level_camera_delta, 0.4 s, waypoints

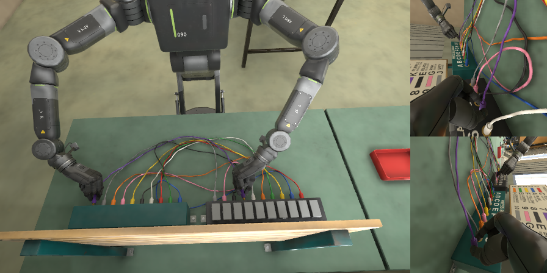R -418 742 184, 5 69 -72, 100 -1 5, 2, tips 17 34 124, 17 58 126, 7 45 63, -10 43 56, -22 42 50. L 112 743 200, -1 70 -72, 100 2 1, 2, tips 18 -35 124, 16 -59 126, 6 -45 62, -10 -43 56, -22 -41 51. Base. Camera 809, -3 87 50, 100 3 0

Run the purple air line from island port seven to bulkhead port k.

R500499502500500500498t500511497i501489496m500500500r500500500l500500500 L500499502500500500498t499490497i501511497m500500500r500500500l500500500 B500500500
